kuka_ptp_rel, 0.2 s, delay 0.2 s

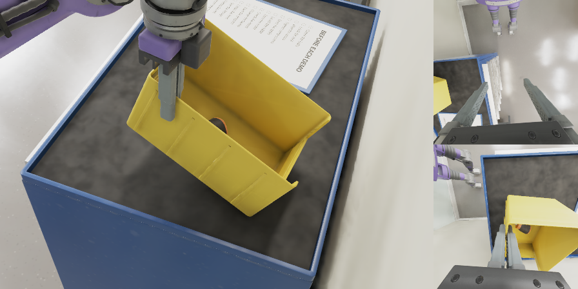R joints 27 13 73 6 83 70, 437 -387 1126, 2 4 -100, 99 -14 1, 3. L joints -26 16 51 -3 83 26, 414 -19 1234, 0 0 -100, 0 100 0, 80. Torso joints 288. Camera 17 -569 1591, 63 17 -76, 34 -94 6

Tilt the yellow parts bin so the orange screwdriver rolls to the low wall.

R: PTP_REL {A1 3.12, A2 2.24, A3 -1.60, A4 4.23, A5 2.60, A6 -3.32}
R: GRIP(0.4)
L: PTP_REL {A1 0.02, A2 -0.06, A3 0.01, A4 0.01, A5 -0.01, A6 -0.02}
